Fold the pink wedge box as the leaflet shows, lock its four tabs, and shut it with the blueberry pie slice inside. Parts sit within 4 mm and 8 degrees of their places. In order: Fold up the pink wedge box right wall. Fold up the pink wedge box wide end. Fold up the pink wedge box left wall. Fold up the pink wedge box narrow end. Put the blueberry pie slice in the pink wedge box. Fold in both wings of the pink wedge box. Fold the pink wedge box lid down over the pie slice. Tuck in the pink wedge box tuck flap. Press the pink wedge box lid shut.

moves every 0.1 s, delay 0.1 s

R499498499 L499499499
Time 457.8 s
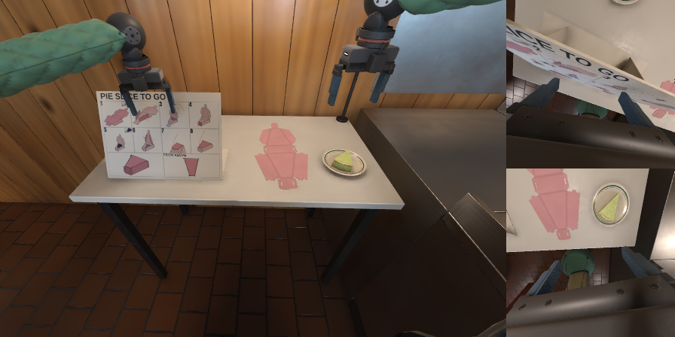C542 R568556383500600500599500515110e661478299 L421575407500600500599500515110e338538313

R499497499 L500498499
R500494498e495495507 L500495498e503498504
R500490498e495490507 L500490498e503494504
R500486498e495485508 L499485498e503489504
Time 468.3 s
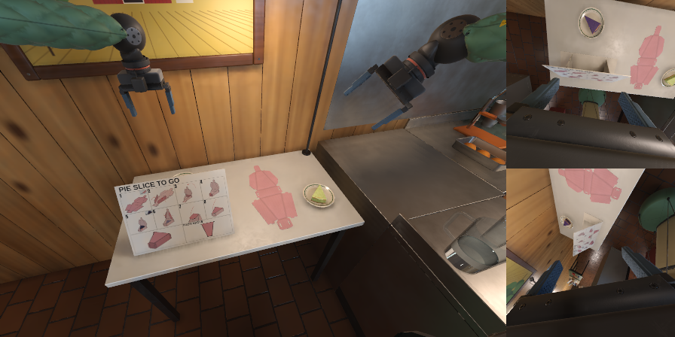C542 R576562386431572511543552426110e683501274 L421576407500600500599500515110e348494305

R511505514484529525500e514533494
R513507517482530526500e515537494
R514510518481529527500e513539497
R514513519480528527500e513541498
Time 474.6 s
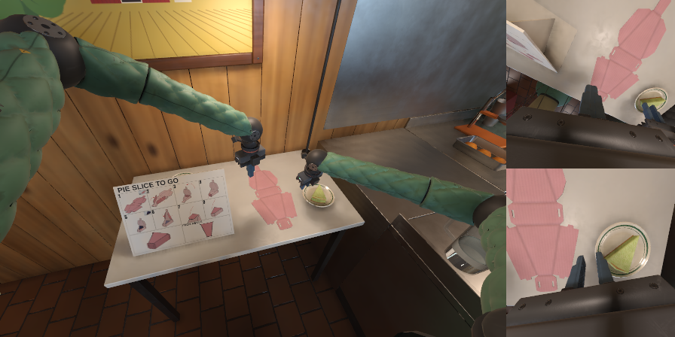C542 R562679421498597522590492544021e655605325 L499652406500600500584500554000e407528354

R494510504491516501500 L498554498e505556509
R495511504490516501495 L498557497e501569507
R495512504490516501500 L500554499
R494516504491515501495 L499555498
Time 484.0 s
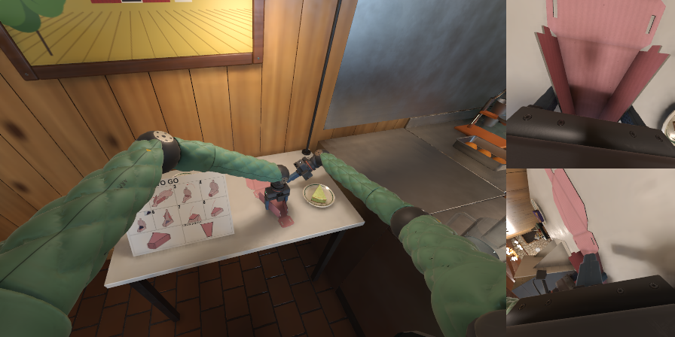C542 R546692443421557478558582504000e623631335 L530704411500600500595500532087e437580358

hold
R495501501500498500500 L499495498504500502500
R491505505500496499500 L499491498508500503500
R485509508499495499500 L499486498511500505500
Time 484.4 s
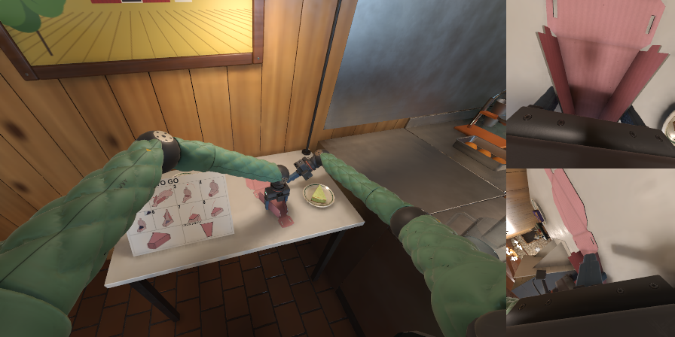C542 R545693444421557476558582505000e619631337 L530703411498600503595501532086e437577359

R484511508499494499500 L499484498512500505500
R484510507499494500500 L500483498512500505500e508494501
R487507504499495499500 L500487498510500504500e506504500
R481504497500497498500e471495516
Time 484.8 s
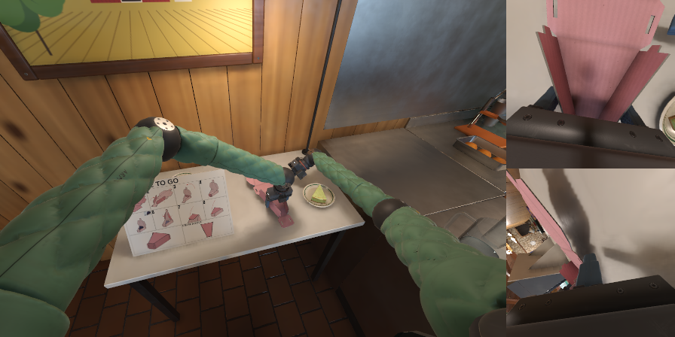C542 R539698448424557468558581508000e607630345 L530697411491598520595502532086e438570359

R475502490e482499508 L500499498
R481501490500500498500 L499507499497500499500
R489500494500499499500 L499513499493500497500
R496499497499497499500 L498513500490500495500
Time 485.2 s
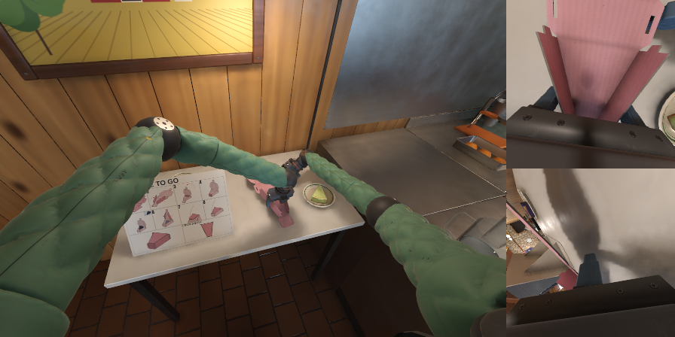C542 R532699445426559467559580509000e606630345 L530699411491598519595502532086e438574359

R499498497497496499500 L498510500488500495500
R500496496496495499500 L499508499488500495500
R502495494495494499500 L500507498490500496500
R503492491494493500500
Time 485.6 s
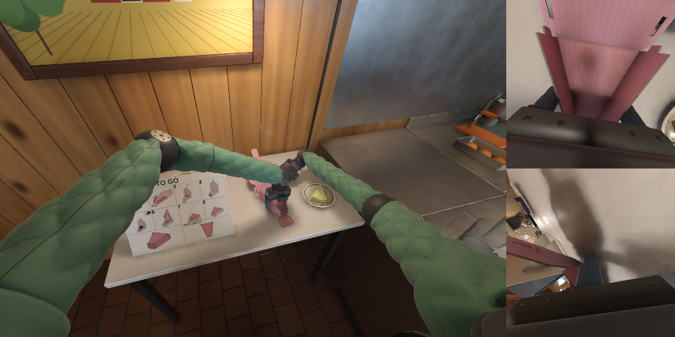C542 R532700444429558461560580509000e602629348 L530703411499600503595500532087e435582357

R504491490493493500500 L499502498498501499500
R502493492495495500500
hold
hold
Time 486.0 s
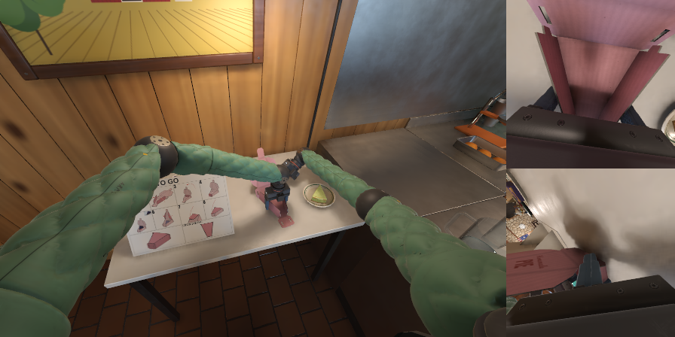C542 R533698442432554451559581508000e599627350 L530704411501600500595500531087e435583357

hold
R500493494498497500500 L499500499500500500509
R500489490496495499500
R497489488495494499500
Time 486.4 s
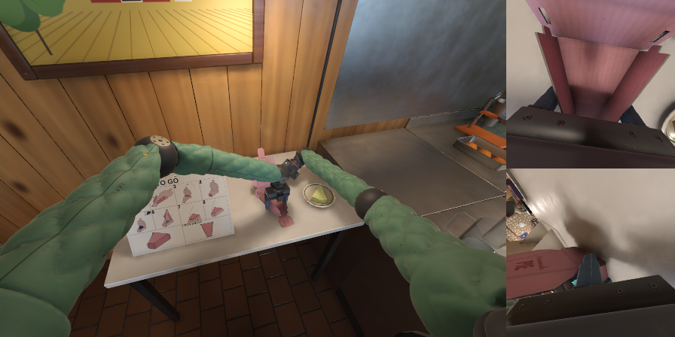C542 R533697441434553448559581508000e598626351 L530704411500600500595500531087e435583357

R496491488496495499500
R495494488
R497495489499499500500
R498497492
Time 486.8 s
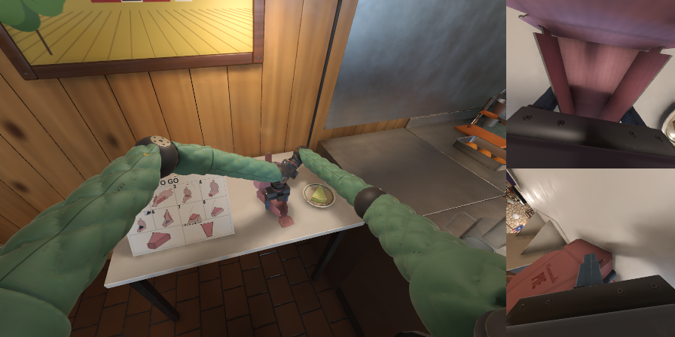C542 R532694436437552442559580508000e600627350 L530704411500600499595500531087e435583357

hold
L498500499501499500500
hold
hold
